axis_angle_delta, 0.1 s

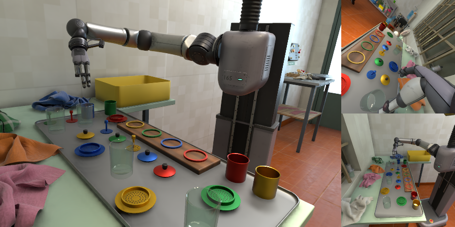R 431 -421 175, -5 1 -100, 56 83 -2, 81, tips 13 -11 103, 20 89 104, 5 90 105, -8 34 56. Base. Camera 910 288 327, -78 -55 -30, -59 81 6

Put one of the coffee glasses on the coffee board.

position: 0.2 -2.0 -1.0; rotation: -0.16 -0.82 0.55 3.6; thumb: 0.0 0.0 0.0; index: 0.0 0.0 0.0; middle: 0.0 0.0 0.0; ring: 0.0 0.0 0.0
base: 0.0 0.0 0.0
